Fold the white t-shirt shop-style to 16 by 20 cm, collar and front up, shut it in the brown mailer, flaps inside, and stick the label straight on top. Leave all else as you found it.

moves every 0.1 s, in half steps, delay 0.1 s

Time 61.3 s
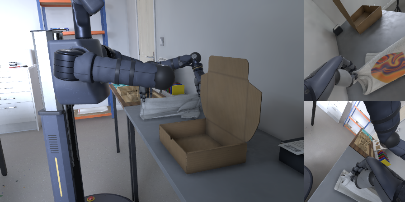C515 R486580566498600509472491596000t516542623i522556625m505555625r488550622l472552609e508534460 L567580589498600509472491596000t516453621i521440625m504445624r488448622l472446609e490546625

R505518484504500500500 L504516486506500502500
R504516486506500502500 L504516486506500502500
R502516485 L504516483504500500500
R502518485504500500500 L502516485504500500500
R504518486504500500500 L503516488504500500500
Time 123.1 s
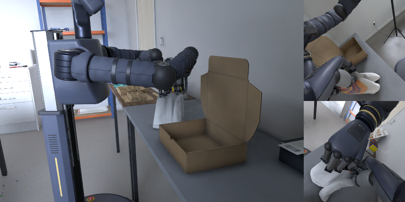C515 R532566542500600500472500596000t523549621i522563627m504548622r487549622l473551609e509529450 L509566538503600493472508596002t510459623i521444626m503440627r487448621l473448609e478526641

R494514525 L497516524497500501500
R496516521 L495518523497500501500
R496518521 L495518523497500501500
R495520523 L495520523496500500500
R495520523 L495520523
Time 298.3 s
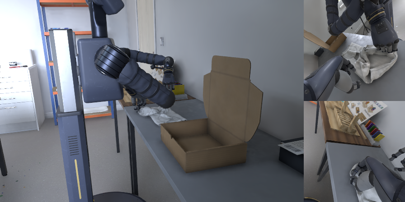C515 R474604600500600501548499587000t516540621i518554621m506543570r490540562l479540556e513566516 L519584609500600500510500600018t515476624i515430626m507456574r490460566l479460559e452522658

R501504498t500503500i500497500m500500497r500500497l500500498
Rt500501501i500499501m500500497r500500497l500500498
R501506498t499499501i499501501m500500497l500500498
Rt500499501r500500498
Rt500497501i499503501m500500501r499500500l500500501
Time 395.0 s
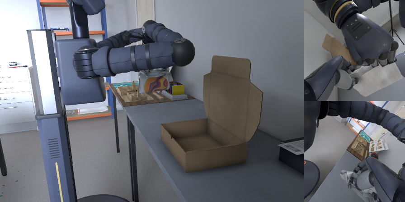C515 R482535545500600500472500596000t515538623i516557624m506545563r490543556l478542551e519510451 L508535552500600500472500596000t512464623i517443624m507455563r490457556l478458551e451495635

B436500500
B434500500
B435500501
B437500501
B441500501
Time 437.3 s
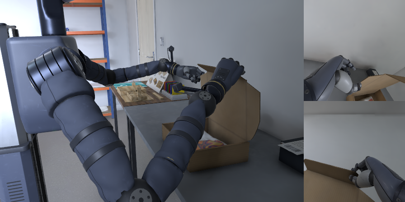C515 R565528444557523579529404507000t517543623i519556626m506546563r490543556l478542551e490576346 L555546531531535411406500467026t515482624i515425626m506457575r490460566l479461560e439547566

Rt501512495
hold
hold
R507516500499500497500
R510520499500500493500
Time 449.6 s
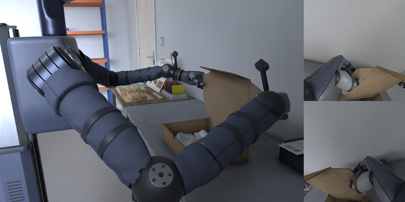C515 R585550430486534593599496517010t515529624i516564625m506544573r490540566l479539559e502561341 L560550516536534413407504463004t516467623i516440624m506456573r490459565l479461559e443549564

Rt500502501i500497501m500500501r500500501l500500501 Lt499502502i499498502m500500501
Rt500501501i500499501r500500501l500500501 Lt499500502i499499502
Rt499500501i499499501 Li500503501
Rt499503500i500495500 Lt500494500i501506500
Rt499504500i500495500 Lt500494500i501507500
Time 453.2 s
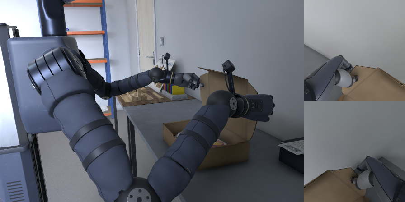C515 R580550429529532590596497471000t514540623i517551625m506545563r490542556l478542551e490574344 L556551514571532438433504426000t514459624i517447626m506455563r490457556l478458551e436566556

R483500513502520501500 L491502480498480499500
R481500514502522501500 L491502477500478500500t505481491
R480502516500522500500 L492502476500478500500
R482502517500520500500 L493502474498480499500
R482502521502520501500e490528553 L493502470498480499500t505483493
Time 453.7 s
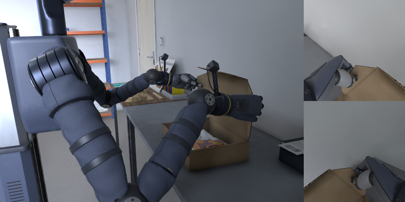C515 R576551430547531583587497452000t515541623i517552626m506545563r490543556l478542551e485584356 L554551512583531454450504413000t514457623i517445626m506455563r490457556l478458551e439575546

R479502525502520501500 L494502468499480502500
R479502525502518501500 L495502466499482502500
R481502523502518501500 L496504469498482499500
R484502525500516500500 L499504468498484499500e527518458
R486500526500514500500 L502502471499486502500
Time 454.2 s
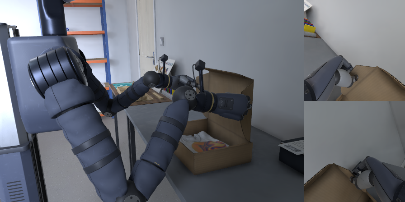C515 R572551433562530572576498435000t516539624i517553626m506545563r490543556l478542551e482590370 L552551507591530471469502405000t515457623i517445626m506455563r490457556l478458551e445582534

R487500527501512503500 L505504470499488502500
R488500530501508503500 L506502468500490500500
R489502529500506500500e504500524 L504502472500492500500
R492502523500504500500e508496510 L505502477499496502500
R495502516e507498504
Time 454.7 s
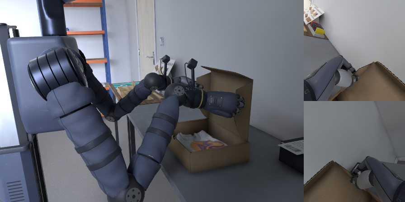C515 R570550437571530563567497426000t517539624i517553626m506545563r490543556l478542551e482591378 L552551503594529482481502402000t516459624i516445626m506455563r490457556l478458551e450584525

Re503500502
hold
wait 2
Rt500519492i504475488
R496502514500494504500t500512496i503485494 L502502485500504504500t501488496i502516494
R495498518499492509500t500502499i500497499e518490502 L505500482499504509500t500498499i500503499
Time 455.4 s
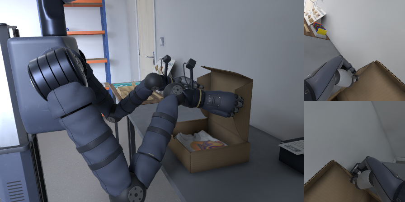C515 R570551437572531563566498425000t517539624i518554626m506545563r490543556l478542551e483591378 L552550502594530484482502402000t516459624i516445626m506455563r490457556l478458551e451584525

R495496518498492511500t500499500i499501500e524486499 L506498480498504511500t500501500i500499500
R498500515t499497500i499500499e515490498 Lt500503500i500499499
R498502511t500499500i500497499e506498502 L503504488t500501500i501503499
R495502511t500499500i500497499e502500504 L500504486501502503500t500502500i501503499
R493502515t499493500i499504498m500500502r500499502l500499501 L500502481t500507500i500498498m500500502r500501502l500501501
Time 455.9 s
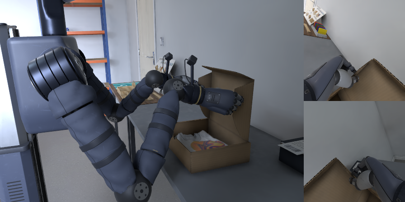C515 R569550440569534564568500427001t517537624i516561627m506545563r490543556l478542551e486589378 L552550500593534483482500402000t516461624i516438627m506455563r490457556l478458551e454584523

R492502516t499492500i499505497r500499504l500498504 L503502476t500509501i500496498m500502504r500502504l501502503
R491502518t499494500i500502497m500499507r500499503l500499503 L503504473t499506501i500500498m500503505r500501503l500501502
R492502521t499495501i500503498m500500505r500499506l501499506e507496504 L503504473t499507500i500499498m500502505r500502506l501501505
R492502521t499495500i501501498m500501504r500500504l501499504e513492499 L504504474t499507500i500501498m500499506r500501505e514496490
R495502518m500501503r500500504l501499504e515492498 L507502474r500501505l500500503e517492496
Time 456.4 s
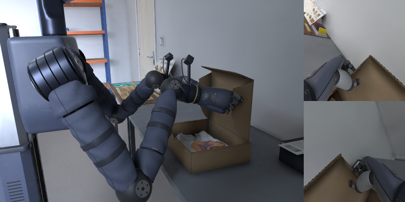C515 R567550443569534564568501427018t516527624i514574624m507544570r490541563l478539557e487589380 L552550495593534483482500402015t515472624i514427625m506458570r490460563l479460557e456584519

R497502519i501495499m500499504e515492498 L509502475i501506499m500500502r500500502l500500502e517490499
R499502521i501492500r500500502e515490498 L511502479i501508499m500500502r500500502e518488502
R499502516i501491500m500499502e513492499 L509504482i501510499e515490502
Ri501491500r500499501e508496498 Li501509499l500500501e508494503
Ri501492500r500499501 Li501508499
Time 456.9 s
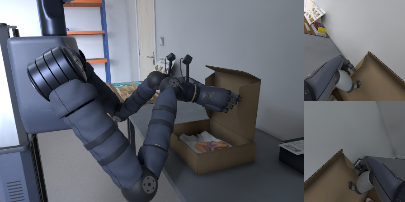C515 R567550447568534565569501427016t515525624i515569624m507543574r490541565l479539559e490587379 L554550491592534483482500402016t515475625i515431624m507457574r490460566l478460559e459581520

R501502503i501497500 Li501506500l501501501
Ri500502501 Li500502501
Ri499503501 Li500497501
hold
Li499497500
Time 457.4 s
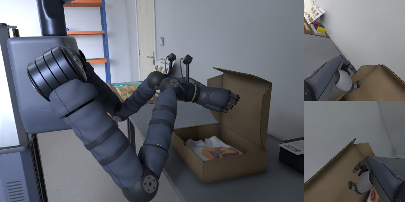C515 R567550447568534565569501427016t515525624i515568625m507543574r490540566l479539559e490587379 L554550490592535482481500402015t515475625i516433625m506457574r490460566l479461560e459581520

hold
Li500499500
hold
R496500491500498500500 L499500502500502500500
R495500478499496502500i500501500 L495500504500508500500t501501500i500499500
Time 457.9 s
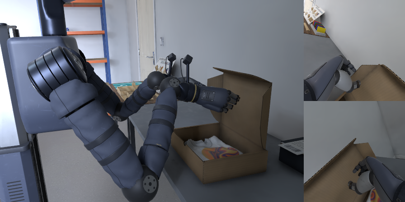C515 R567550447568535565569501428016t515525624i515568626m507543574r490540566l479539559e490587378 L554550491592535482480500402016t515475625i515431625m506457574r490460566l479461560e459581520

R494502465496494502500 L491500506500514500500t500501500
R490502456495492504500t500499501i500501500 L491500511501516498500t500502500i500498500
R489502450495492504500e491494440 L491498511499518497500
R487504449493492503500t500499500i500501500e490492437 L491498511499520497500t500502500
R489504450493492503500e488490438 L489500510501520498500i499499500
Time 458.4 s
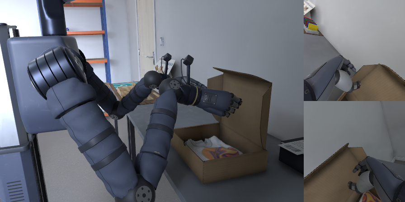C515 R564551435562540568574500433018t515524625i515569626m507543574r490540566l479539559e488586365 L552550492588533467465501406019t515477625i515429625m506457574r490460566l479461560e452581529

R489502450495492504500e485488438 L490500512500520500500t500502500i499498500
R494500454495488504500i500501500e485482434 L492498512500520500500i500498500
R504502457493484503500t500499500e489474431 L497498512500520500500
R511502460493482503500i500501500e493468429 L501498510500522500500t500501500
R513500461493480503500t500499500i500501500 L502500511500522500500t500501500i500499500
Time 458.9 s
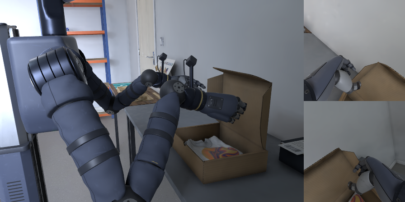C515 R563552422552545573582499443019t515523624i515571626m507543574r490540566l479539559e484580346 L550550495580533451447501415022t515479625i515427625m506457574r490460566l479461560e445577540

R514500464491478504500t500499500 L502500511500520500500
R514500464491478504500t500499500i500501500 L502498511500520500500t501501500i500499500
R515500462493478503500t500499500 L504496512500520500500
R515500462492478505500t500499500i500501500 L504498512500520500500t500502500i500499500e483464541
R514500464492478505500t500499500 L502498511501522498500e484462540
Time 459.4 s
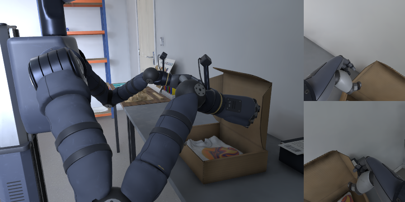C515 R566553412534553578592498462021t515522624i515572626m507543574r490540566l479539559e482567329 L551550497569533436432501427024t515480625i515426625m506457574r490460566l479461560e441570551

R515500465493478503500t500499500i500501500 L502498511500522500500i500499500
R516500467493478503500t500499500 L502498511500520500500
R517500470493476503500t500499500 L505500510500520500500
R520498480499476502500 L508500510502520501500
R526496493504478500500t500499500i499501500 L509496508502520501500
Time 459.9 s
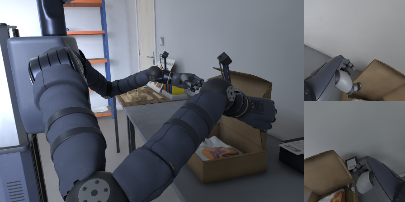C515 R570553404515557581599499483023t515521624i515573626m507543574r490540566l479539559e482553319 L552549499555534424419501442026t515482625i515425625m506457574r490460566l479461560e439560559

R527496498506478502500 L511498509500520500500
R529496499506478502500t500499500i500501500 L511498509500520500500
R529496499506478499500 L512498508500520500500
R526496500506478499500t500499500i500501500 L512498508500520500500
R526496500507478500500 L512498508500520500500
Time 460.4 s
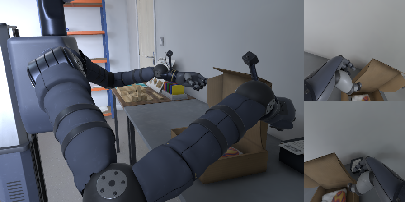C515 R577551404497553585600499504024t515520624i515574626m507543574r490540566l479539559e489554323 L554549501540534415409502459026t515482625i515425625m506457574r490460566l479461560e441548565

R526496500507476500500 L512496508500520500500
R528496501504476500500 L512498508502520501500
R528496501504478500500 L512498508502520501500
R526496504507478500500 L514496504500520500500
R522494509506478502500 L517496499500520500500
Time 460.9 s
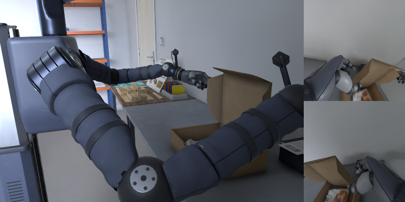C515 R584550404477547585596499526025t515519624i515575626m507543574r490540566l479539559e500556335 L557548503523535409403501476026t515482625i515425625m506457574r490460566l479461560e447547563

R521494516506478502500 L523496493500520500500
R518494521508478503500 L525496490500520500500t500499500i500501500
R516496524507478504500 L526498488500520500500
R517494525507480504500i500499500 L527498487500518500500
R517492525507480504500 L526496486500518500500
